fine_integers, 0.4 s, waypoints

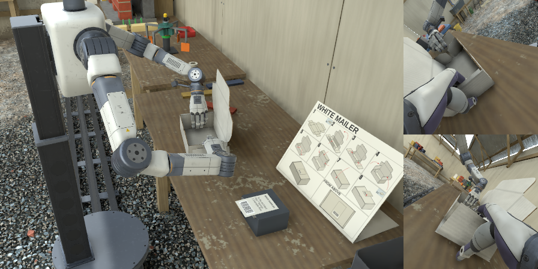R 413 -298 48, 15 55 -82, 21 80 57, 96, tips 15 -12 123, 22 106 124, 4 106 125, -12 107 122, -28 105 102. L 490 -11 19, 0 -1 -100, 37 93 -1, 3, tips 15 -33 123, 20 -52 125, 4 -51 124, -12 -57 120, -27 -49 109. Base. Camera -138 -1381 883, 37 77 -52, 90 -43 1
41340,-29752,4792,3825,29044,9033,9600,1493,-1203,12306,2160,10573,12423,425,10644,12479,-1226,10669,12173,-2827,10481,10196,48971,-1082,1906,-5959,-30841,161,336,1476,-3340,12317,2021,-5223,12508,408,-5129,12422,-1174,-5727,11989,-2747,-4913,10949,0,0,0

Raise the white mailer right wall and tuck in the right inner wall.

41830,-27378,7272,3915,29128,8564,9564,1547,-1174,12321,2154,10569,12427,430,10662,12477,-1220,10604,12183,-2827,10481,10204,48968,-1081,1854,-5979,-30838,161,0,1659,-5941,11219,1946,-3311,11533,421,-4362,12031,-1171,-5723,11986,-2738,-4904,10947,-1,1,1
